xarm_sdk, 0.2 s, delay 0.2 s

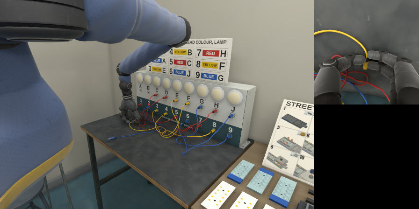R 839 19 3, 12 -3 -99, 25 97 0, 4, tips 0 -14 156, 15 10 156, -15 13 157. Base. Camera -148 -495 511, 89 31 -33, 32 -95 -1
arm.set_servo_cartesian([839.4, 19.0, 2.7, 180.0, 7.2, 165.4])
arm.set_gripper_position(20)
arm.move_thumb(0.0, -14.2, 155.9)
arm.move_index(15.2, 10.5, 156.2)
arm.move_middle(-15.2, 13.2, 157.5)
base.move(0.0, 0.0, 0.0)

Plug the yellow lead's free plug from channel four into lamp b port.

arm.set_servo_cartesian([839.2, 19.1, 29.3, 180.1, 7.4, 165.4])
arm.set_gripper_position(0)
arm.move_thumb(0.0, -11.1, 155.6)
arm.move_index(15.2, 9.8, 158.2)
arm.move_middle(-15.2, 9.2, 157.5)
